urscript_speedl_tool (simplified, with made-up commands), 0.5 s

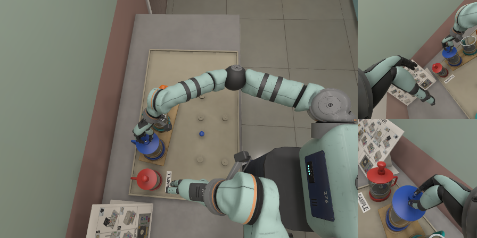R -179 786 180, 7 94 -33, -96 -2 -27, 8, tips 13 25 104, 13 55 105, 5 37 55. L -4 543 3, 0 100 0, 100 0 -7, 81, tips 13 10 103, 18 -89 104, 3 -90 105. Base. Camera 1854, -6 95 32, 100 7 0

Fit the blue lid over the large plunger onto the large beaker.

right: speedl(in_tool([0.001, -0.001, -0.003, 0.00, 0.00, 0.00]), a=5)
right: rq_move(219)
right: set_thumb([0.001, -0.013, 0.002])
right: set_index([-0.001, 0.016, 0.003])
right: set_middle([0.000, 0.000, 0.000])
left: speedl(in_tool([0.000, 0.000, 0.000, 0.00, 0.00, 0.00]), a=5)
left: rq_move(0)
left: set_thumb([0.000, 0.000, 0.000])
left: set_index([0.000, 0.000, 0.000])
left: set_middle([0.000, 0.000, 0.000])
set_base([0.000, 0.000, 0.000])
